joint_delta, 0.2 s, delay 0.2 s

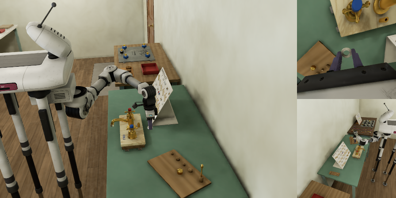R joints -61 101 85 123 78 88 -60, 639 -11 147, 1 0 -100, 4 100 0, 30. Torso joints 673. Base. Camera 465 -1314 1027, 11 88 -47, 99 -14 -3

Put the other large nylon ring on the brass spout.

R319494439577464534586491 T501 B500500500
